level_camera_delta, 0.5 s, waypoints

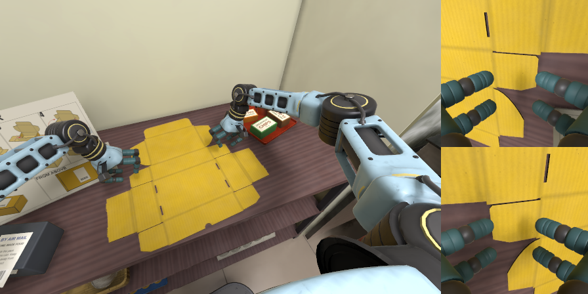R 13 538 505, -31 94 -14, -85 -34 -40, 39, tips 19 -28 112, 19 28 112, -19 28 112, -19 -28 112. L -303 520 356, 31 94 13, -87 33 -37, 40, tips 19 28 112, 19 -28 112, -19 -28 112, -19 28 112. Base. Camera 574, 0 74 67, 100 0 0

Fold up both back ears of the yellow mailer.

R497530499500500500501t500499500i500501500m500501500r500499500 L503548503501496500501t500500500i500500500m500500500r500500500
